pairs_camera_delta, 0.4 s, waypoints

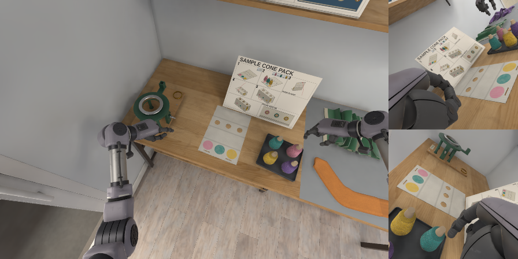R 522 44 759, 0 47 88, -82 -51 27, 34, tips 15 13 124, 23 80 125, 5 43 75, -11 40 67, -27 38 60. L -156 34 793, 26 31 92, -81 59 3, 0, tips 33 -78 95, 26 -110 121, 5 -40 64, -11 -38 59, -27 -36 55. Base. Camera 893, 0 -47 -88

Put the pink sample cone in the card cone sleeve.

R: position x=-1 y=+20 z=+64 rotation rx=+0.0 ry=-0.1 rz=+0.1 grip=-10 thumb thumb_x=+0 thumb_y=+7 thumb_z=+0 index index_x=-1 index_y=-8 index_z=+0 middle middle_x=+0 middle_y=+1 middle_z=+0 ring ring_x=+0 ring_y=+0 ring_z=+0 little little_x=+0 little_y=+1 little_z=+0 | L: position x=+0 y=+0 z=+0 thumb thumb_x=+0 thumb_y=+0 thumb_z=+0 middle middle_x=+0 middle_y=+0 middle_z=+0 ring ring_x=+0 ring_y=+0 ring_z=+0 little little_x=+0 little_y=+1 little_z=+0 | base forward=+0 left=+0 turn_left=+0.0
